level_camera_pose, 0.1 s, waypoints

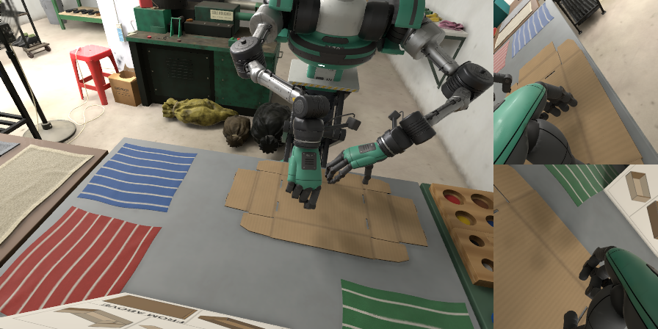R 167 497 481, -2 97 23, 2 23 -97, 28, tips 16 17 107, 16 77 107, 6 44 75, -10 40 67, -21 39 60. L 318 526 580, -1 100 -1, 98 1 -18, 87, tips 14 4 124, 21 -97 125, 4 -98 125, -12 -98 122, -27 -94 107. Base. Camera 1357, 3 65 76, 100 -5 0
R542624370498597523502523403028t500500500i500500500m500500500r500500500l500500500 L580631395499600499598501482087t500500500i500500500m500500500r500500500l500500500 B500500500

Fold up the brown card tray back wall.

R540623370498598521503522402027i500499500l500500499 L579631391499600499598501482096t501508499i500495500m500491500r500491500l500491496 B501500500
